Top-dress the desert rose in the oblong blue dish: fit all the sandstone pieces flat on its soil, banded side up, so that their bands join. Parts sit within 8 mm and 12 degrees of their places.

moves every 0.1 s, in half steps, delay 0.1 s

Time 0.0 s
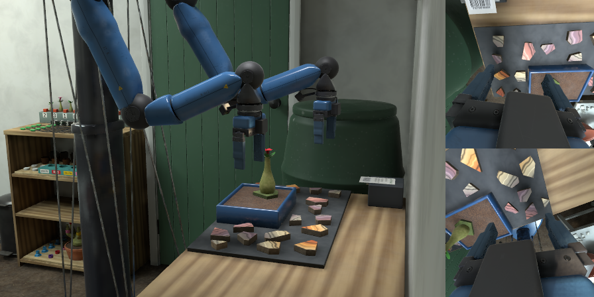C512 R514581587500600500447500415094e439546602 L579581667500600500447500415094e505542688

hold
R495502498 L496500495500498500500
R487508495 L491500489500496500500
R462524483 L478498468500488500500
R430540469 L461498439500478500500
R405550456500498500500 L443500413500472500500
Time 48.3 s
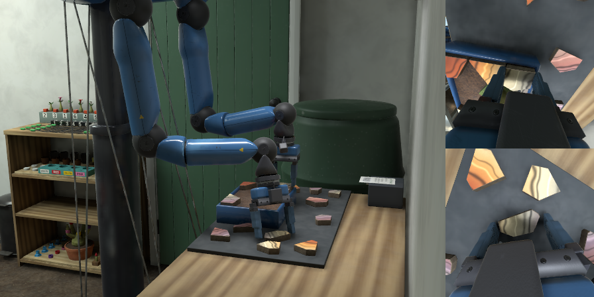C512 R532630584512594469407500464088e445568608 L546617663500600500595500468054e479568706

hold
L500494500
L499490498498500501500
L497490499488500503500
L496494502481500506500
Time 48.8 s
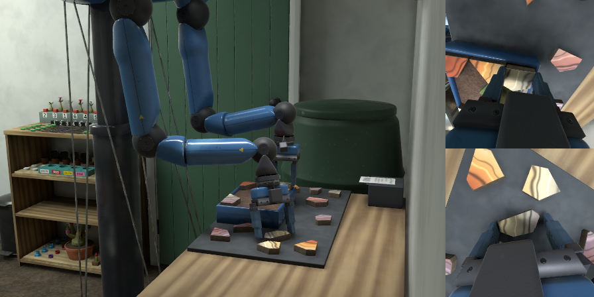C512 R532630584512594469407500464088e445568608 L545616663500600498595500468054e479568706

L497498503
L498500501496500502500
L499504498
L500506500
L500504500
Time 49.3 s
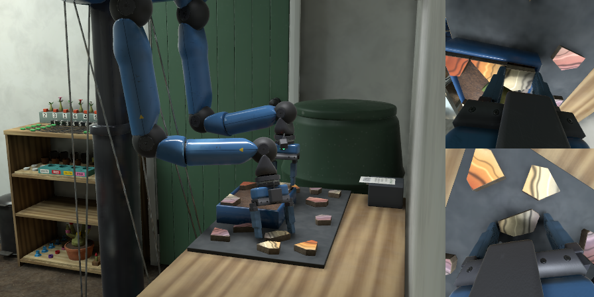C512 R532630584512594469407500464088e445568608 L545616663497600491595500468054e478568707

hold
hold
L498496501
L498492501502500499500
L498492501513500494500
L496494502523500492500
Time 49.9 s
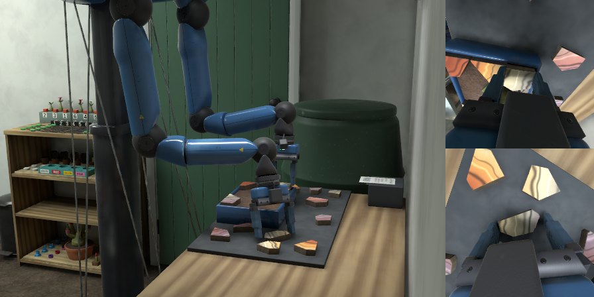C512 R532630584512594469407500464088e445568608 L545616663497600491595500468054e478568707

L496498500517500495500
hold
L500504500
L500506500
L500506500
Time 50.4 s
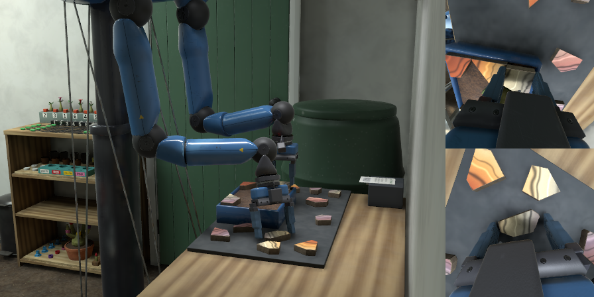C512 R532630584512594469407500464088e445568608 L544616663501600503595500468054e478568706

L500504500
hold
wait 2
R500500500500500500460 L498500501500500500510
R500500500500500500460 L500500500500500500506
R500500500500500500460
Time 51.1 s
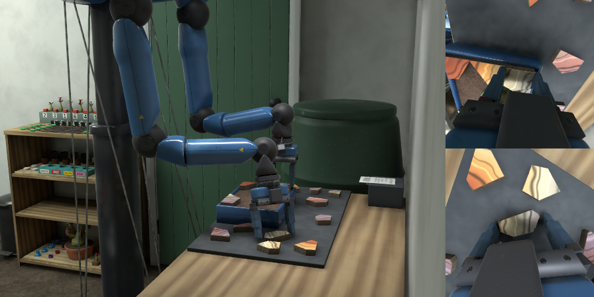C512 R532630584512594469407500464088e445568608 L544617663501600503595500468054e478568706

hold
R498500501500500500460
R498500501500500500490
R500494500500500500490 L500496500500502500500
R500486500500500500490 L501490502500504500500
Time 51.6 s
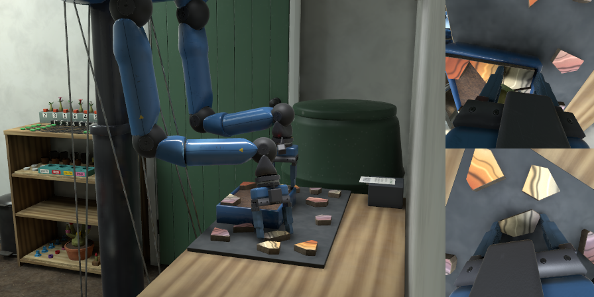C512 R531630584512594469407500464076e445568608 L545617663501600503595500468060e478568706

R499466503500496500500 L508478503500516500500
R499440507500492500500 L518464507500532500500
R496426521500480500500 L527462512500552500492
R493428544500462500500 L535472515500570500500
R491446565500444500500 L542484517500582500500
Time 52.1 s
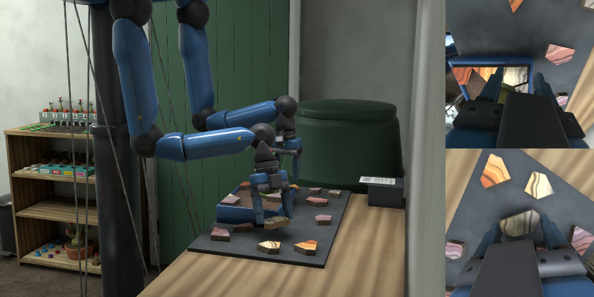C512 R531619587515594470410500457076e443568608 L548611665502600502584500445060e481568705

R488472579500430500500 L545494520500590500500
R486492584500424500500 L547498519500592500500
R486498589500422500500 L547500519500592500500
R484500590500422500500 L548500521500592500500
R485500591500422500500 L546500522501592502500
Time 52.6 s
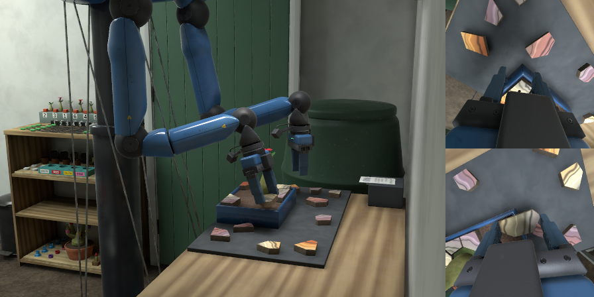C512 R528611608530594484455500411076e432568608 L561608670502600500515499401052e489566703

R483500592500422500500 L545500520502592499500
R480500591503422501500 L547498519502594499500
R482502584503426501500 L547502519500594500500
R485502576500434500500 L547510519500592500500
R488504558500450500500 L546520522502592499500
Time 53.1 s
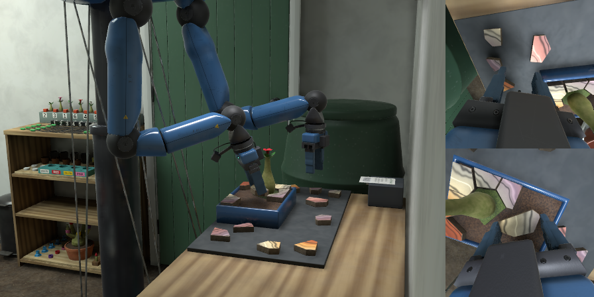C512 R522611635532594510532499405076e428568606 L575609676501600499427500432052e501563701

R492508532503472501500 L546530522502592499500
R496508515503488501500 L545538520502590499500
R498504505500496500500 L545540518502588499500
R500500500 L538538517500578500500
L530536513499560498500
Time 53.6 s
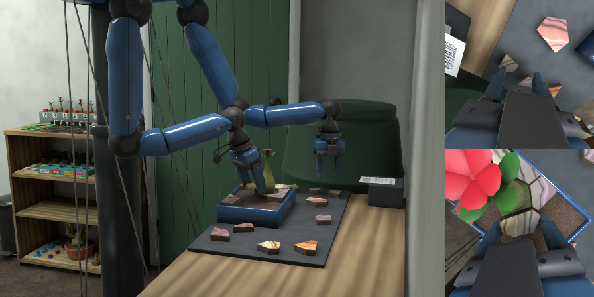C512 R521613641529594517550500414076e429568606 L587618681500600500400500503052e510559701

L519528509501540497500
L511516504502522499500
L505506502500510500500
hold
hold
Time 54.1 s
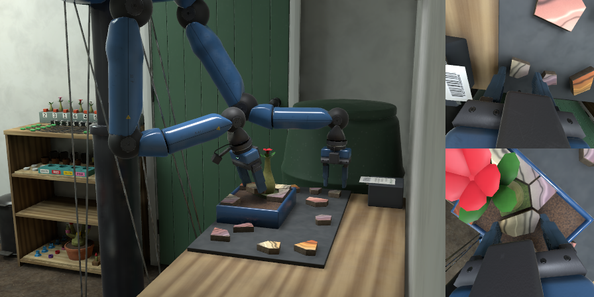C512 R521613641529594517550500413076e429568606 L592624683500600500407500537052e515557701

hold
R498504501 L500508500
R498510501 L500516500
R500514500 L500522500
R500518500 L500522500
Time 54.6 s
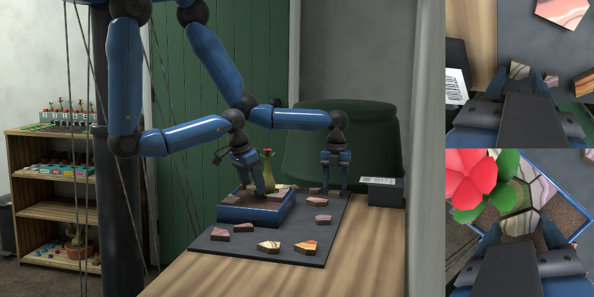C512 R521614641529594517550500413076e428568606 L592627683500600500407500537052e515556701

R500516500 L500516500
R500512500 L500510500
R500508500
R503506501
R503504501
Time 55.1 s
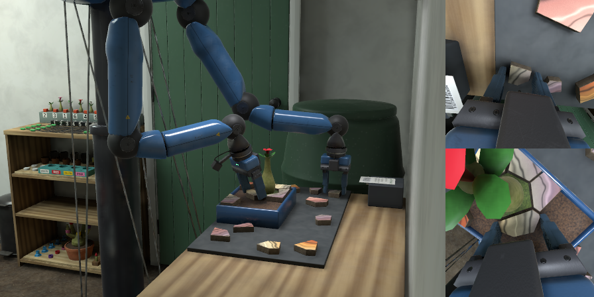C512 R521618641529594517550500413076e428568606 L592630683500600500407500537052e516556701

R501504502
R500502500
hold
hold
R500500500500500500510 L500500500499500498460
R500500500500500500505 L500500500499500498460
